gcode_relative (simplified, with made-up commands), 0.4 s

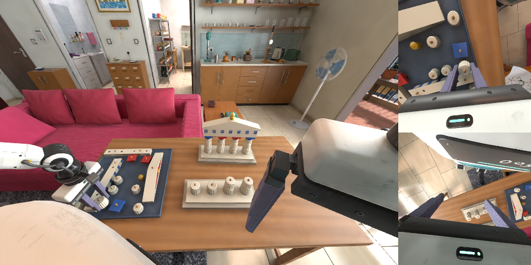R 248 -60 374, 0 0 -100, 1 100 0, 128. L 177 496 61, 1 0 -100, -93 -36 -1, 37. Base. Camera 146 42 593, 69 38 -61, 48 -88 0

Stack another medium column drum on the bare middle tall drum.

T2 G91 G1 X34.7 Y-47.0 Z39.6 A0.0 B0.0 C0.0 S24.5
